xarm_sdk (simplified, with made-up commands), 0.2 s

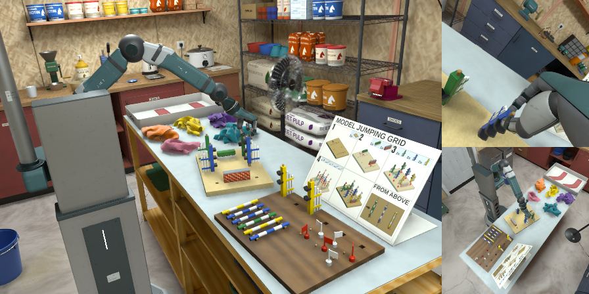R -112 -645 155, -1 -1 -100, -28 -96 1, 4, tips 17 32 124, 17 57 126, 7 46 62. Base. Camera -1350 50 684, 84 -39 -37, -44 -90 -7
arm.set_servo_cartesian([-112.4, -644.5, 154.7, 179.5, 0.2, -16.0])
arm.set_gripper_position(34)
arm.move_thumb(16.9, 32.3, 124.2)
arm.move_index(16.7, 56.8, 125.6)
arm.move_middle(6.8, 45.5, 62.5)
base.move(0.0, 0.0, 0.0)

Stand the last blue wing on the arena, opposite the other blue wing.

arm.set_servo_cartesian([-112.5, -644.7, 149.4, 179.4, 0.2, -16.0])
arm.set_gripper_position(0)
arm.move_thumb(19.1, 48.9, 119.1)
arm.move_index(19.0, 40.6, 119.0)
arm.move_middle(6.8, 45.5, 62.3)
base.move(0.1, 0.0, 0.0)
